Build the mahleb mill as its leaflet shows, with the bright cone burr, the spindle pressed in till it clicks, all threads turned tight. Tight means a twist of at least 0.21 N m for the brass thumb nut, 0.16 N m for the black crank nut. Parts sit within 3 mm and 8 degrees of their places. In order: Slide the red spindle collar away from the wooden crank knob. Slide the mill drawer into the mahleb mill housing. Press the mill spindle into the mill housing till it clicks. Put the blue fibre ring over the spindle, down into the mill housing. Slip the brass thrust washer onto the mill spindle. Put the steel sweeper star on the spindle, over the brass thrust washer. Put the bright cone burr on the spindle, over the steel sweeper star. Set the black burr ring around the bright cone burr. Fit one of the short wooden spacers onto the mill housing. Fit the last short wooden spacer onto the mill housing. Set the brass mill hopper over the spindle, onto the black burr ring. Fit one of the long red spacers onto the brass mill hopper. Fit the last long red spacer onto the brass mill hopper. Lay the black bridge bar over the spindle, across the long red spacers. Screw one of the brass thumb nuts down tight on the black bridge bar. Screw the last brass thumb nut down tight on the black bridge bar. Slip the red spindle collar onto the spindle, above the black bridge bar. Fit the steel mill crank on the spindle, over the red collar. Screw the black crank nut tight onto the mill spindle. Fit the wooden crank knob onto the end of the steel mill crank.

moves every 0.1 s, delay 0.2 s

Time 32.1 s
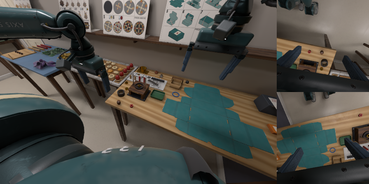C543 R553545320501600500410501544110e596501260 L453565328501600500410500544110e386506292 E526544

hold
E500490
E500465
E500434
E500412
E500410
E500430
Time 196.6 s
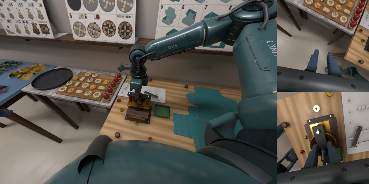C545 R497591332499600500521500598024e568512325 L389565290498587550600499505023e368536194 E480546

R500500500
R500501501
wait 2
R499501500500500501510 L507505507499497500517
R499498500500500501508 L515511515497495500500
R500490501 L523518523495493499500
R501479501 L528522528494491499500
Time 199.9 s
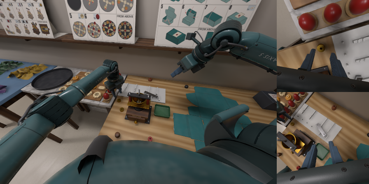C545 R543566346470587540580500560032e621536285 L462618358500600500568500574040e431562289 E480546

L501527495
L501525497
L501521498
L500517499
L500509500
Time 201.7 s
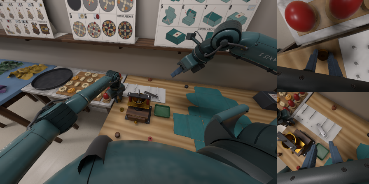C545 R543566346470587540580500560032e621536285 L462632356500600500568500574026e433568287 E480546

R500500500 L507463495500495500500
L513456490500490500500
L517452487500488500500
L519451484499487500500
L520451483499487500500
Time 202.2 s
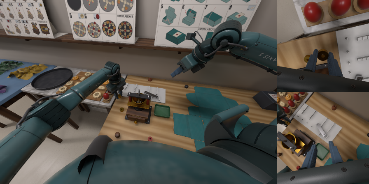C545 R543566346470587540580500560032e621536285 L467613353500600501558499581026e428563288 E480546

L521451484499487500500e501480505
L521451484499487500500e500470507
L523454483499487500500e500463507
L528466478499487499500e501464506
L533480475499487499500e504470504
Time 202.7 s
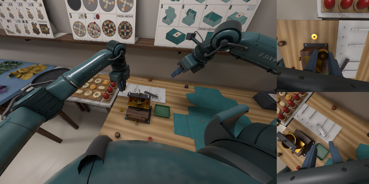C545 R543566346470587540580500560032e621536285 L478587344499600500537500593026e427550291 E480546

L529494477499489500500e505481502
L522502483499492500500e505490501
L512504491e502495500
hold
hold
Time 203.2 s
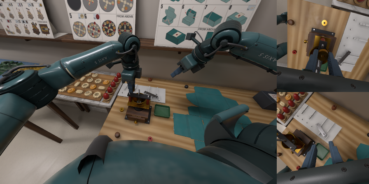C545 R543566346470587540580500560032e621536285 L491583334500600500521500598026e429541292 E480546

hold
L493501501
L487503502
L488506502
L494507501
L498508501
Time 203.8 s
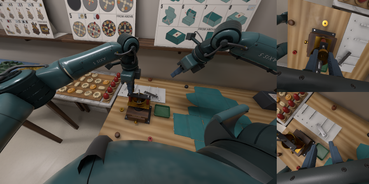C545 R543566346470587540580500560032e621536285 L487584335500600500521500598026e426541292 E480546

L499509500
L499509500
L500508500
hold
hold
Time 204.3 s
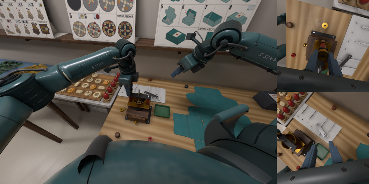C545 R543566346470587540580500560032e621536285 L486588335500600500521500598026e426543291 E480546

hold
L500503500500523500505
L500503500500546500500
L500503500500556500500
L500503500500557500500
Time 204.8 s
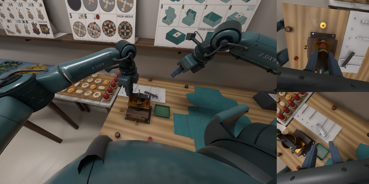C545 R543566346470587540580500560032e621536285 L486589335500600500551500586026e426543292 E480546

L500503500500557500500
L500503500500557500500
L500503500500557500500
L500503500500557500500
L500502500500557500500
